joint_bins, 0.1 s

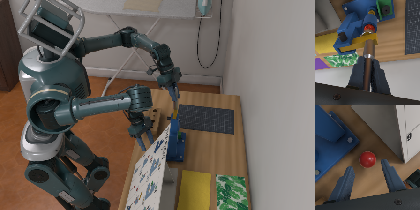R joints 101 6 -131 110 -107 71 -28, 396 -82 67, 30 -30 -90, -70 -72 0, 49. L joints 91 19 -79 88 -99 80 -155, 528 -18 280, 28 -28 -92, 70 71 -1, 13. Torso joints 388. Base. Camera 297 -1214 1173, 10 79 -61, 99 -12 1

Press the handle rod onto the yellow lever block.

128 128 128 128 128 128 128 113 128 128 128 128 128 128 128 0 128 128 128 128
